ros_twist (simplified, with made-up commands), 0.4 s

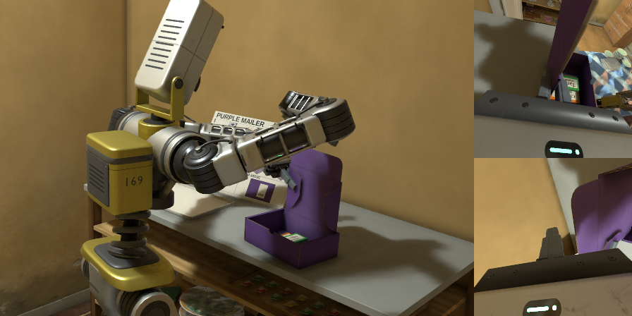R 556 -85 326, 81 6 -59, -59 -1 -81, 0. L 523 26 166, 3 -88 -47, -100 -5 3, 9. Base. Camera -667 -1367 768, 55 79 -28, 83 -56 5

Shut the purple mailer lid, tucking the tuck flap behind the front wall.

right_twist: {linear: {x: -0.052, y: 0.087, z: -0.081}, angular: {x: -0.04, y: -0.05, z: -0.02}}
right_gripper: {position: 0.000}
left_twist: {linear: {x: 0.000, y: 0.000, z: 0.000}, angular: {x: 0.00, y: 0.00, z: 0.00}}
left_gripper: {position: 0.007}
cmd_vel: {linear: {x: 0.000, y: 0.000}, angular: {z: 0.000}}
